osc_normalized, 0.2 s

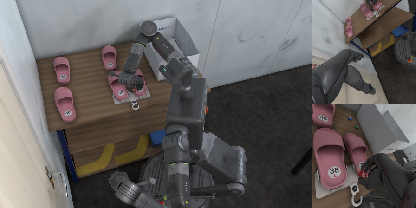R 360 -225 84, 0 -1 -100, -25 -97 1, 21, tips 16 31 124, 21 65 125, 4 68 126, -12 60 122, -28 63 110. L 240 453 214, -1 2 -100, -56 83 2, 96, tips 15 11 123, 21 -105 125, 4 -104 125, -13 -105 121, -28 -103 103. Base. Camera 66 992 1487, 8 -63 -78, -98 -18 5

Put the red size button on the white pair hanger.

[-0.048, 0.127, -0.118, 0.001, 0.003, -0.017, 0.87, 0.000, 0.000, 0.000, 0.000, 0.000, 0.000, 0.000, 0.000, 0.000, 0.000, 0.000, 0.000, 0.000, 0.000, 0.000, 0.000, -0.001, 0.000, 0.000, 0.000, 0.000, -1.00, 0.000, 0.000, 0.000, 0.000, 0.000, 0.000, 0.000, 0.000, 0.000, 0.000, 0.000, 0.000, 0.000, 0.000, 0.000, 0.000, 0.000, 0.000]
